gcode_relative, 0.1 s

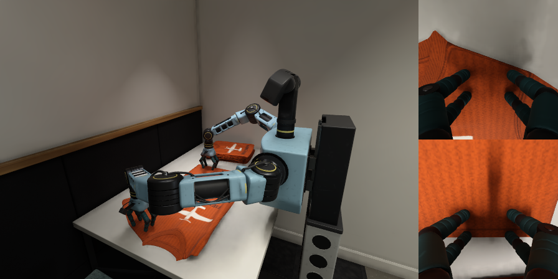R 545 -308 21, 0 0 -100, 100 0 0, 50, tips 18 -33 131, 19 34 131, -19 33 131, -19 -34 131. L 541 289 21, 0 0 -100, 100 0 0, 51, tips 18 34 131, 19 -33 131, -19 -34 131, -19 33 131. Base. Camera -46 777 606, 45 -84 -31, -88 -47 -3

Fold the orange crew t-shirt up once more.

T1 G91 G1 X0.3 Y-0.3 Z-1.3 A0.0 B0.0 C0.0 S50.1
T2 G91 G1 X0.1 Y-0.1 Z-1.0 A0.0 B0.0 C0.0 S50.3
